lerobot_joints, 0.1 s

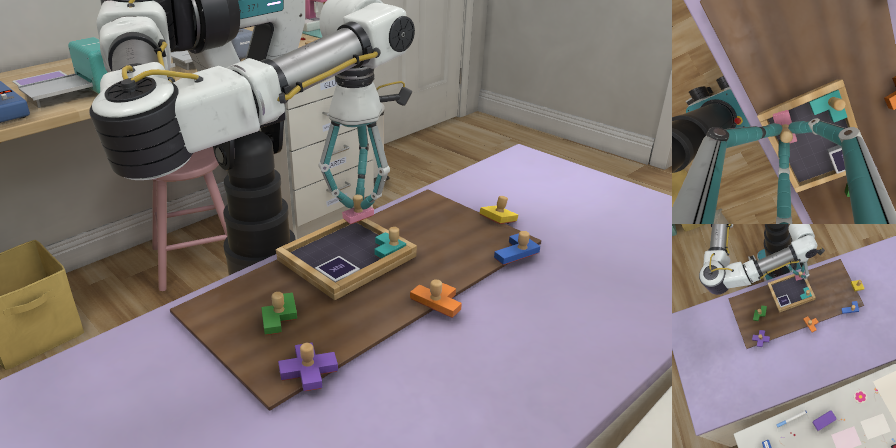R joints 89 28 -80 120 -93 99 -37, 365 -6 83, 1 0 -100, 62 -79 0, 11, tips 0 -9 199, 12 7 199, -11 7 199. Torso joints 274. Camera 1094 -602 590, -69 52 -51, 62 79 -4
{"j1.pos": 88.9, "j2.pos": 28.0, "j3.pos": -80.5, "j4.pos": 120.3, "j5.pos": -92.7, "j6.pos": 98.6, "j7.pos": -36.6, "grip.pos": 6, "thumb_x.pos": 0.0, "thumb_y.pos": -9.1, "thumb_z.pos": 198.9, "index_x.pos": 11.5, "index_y.pos": 7.1, "index_z.pos": 198.8, "middle_x.pos": -11.2, "middle_y.pos": 6.7, "middle_z.pos": 199.0, "t1.pos": 274.5}

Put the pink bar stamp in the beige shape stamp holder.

{"j1.pos": 88.3, "j2.pos": 30.1, "j3.pos": -80.8, "j4.pos": 122.8, "j5.pos": -93.0, "j6.pos": 98.3, "j7.pos": -43.4, "grip.pos": 0, "thumb_x.pos": 0.0, "thumb_y.pos": 3.5, "thumb_z.pos": 194.3, "index_x.pos": -5.2, "index_y.pos": -2.5, "index_z.pos": 191.7, "middle_x.pos": 5.8, "middle_y.pos": -2.8, "middle_z.pos": 191.7, "t1.pos": 274.5}
